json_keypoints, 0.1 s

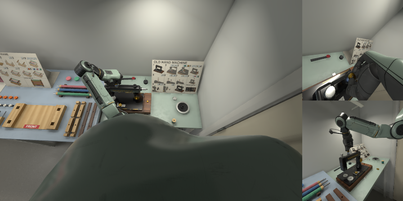R 661 27 272, 0 0 -100, 16 -99 0, 10, tips 22 35 129, 24 74 131, 8 54 76, -14 52 67. Base. Camera 90 -23 982, 43 -17 -88, -36 -93 0
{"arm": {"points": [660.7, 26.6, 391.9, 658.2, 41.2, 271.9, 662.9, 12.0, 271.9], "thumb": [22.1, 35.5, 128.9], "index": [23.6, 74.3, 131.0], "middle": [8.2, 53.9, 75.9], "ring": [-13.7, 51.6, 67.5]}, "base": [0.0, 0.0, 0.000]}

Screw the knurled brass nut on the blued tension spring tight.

{"arm": {"points": [660.8, 26.6, 391.7, 657.5, 41.6, 271.7, 663.8, 11.6, 271.7], "thumb": [22.1, 34.5, 128.9], "index": [23.6, 75.3, 130.9], "ring": [-13.7, 50.1, 67.5]}, "base": [0.1, 0.0, 0.000]}
